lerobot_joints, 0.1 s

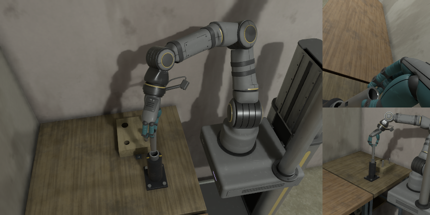R joints 99 36 122 109 -8 60 -38, 393 84 1083, 0 0 -100, 51 86 0, 16, tips 13 23 105, 18 52 106, 3 51 105. Torso joints 492. Camera 448 609 1724, -11 -69 -71, -99 17 -1
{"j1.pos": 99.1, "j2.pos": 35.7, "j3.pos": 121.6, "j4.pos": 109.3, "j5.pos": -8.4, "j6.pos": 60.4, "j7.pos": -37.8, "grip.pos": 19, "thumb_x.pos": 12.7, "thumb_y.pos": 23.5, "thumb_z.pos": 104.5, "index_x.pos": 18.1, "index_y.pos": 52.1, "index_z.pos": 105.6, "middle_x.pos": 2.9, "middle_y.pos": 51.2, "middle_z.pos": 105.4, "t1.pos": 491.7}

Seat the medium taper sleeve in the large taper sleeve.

{"j1.pos": 99.1, "j2.pos": 35.7, "j3.pos": 121.6, "j4.pos": 109.2, "j5.pos": -8.4, "j6.pos": 60.5, "j7.pos": -37.7, "grip.pos": 1, "thumb_x.pos": 14.5, "thumb_y.pos": 37.3, "thumb_z.pos": 100.6, "index_x.pos": 17.2, "index_y.pos": 42.2, "index_z.pos": 102.4, "middle_x.pos": 3.3, "middle_y.pos": 46.5, "middle_z.pos": 103.5, "t1.pos": 491.8}
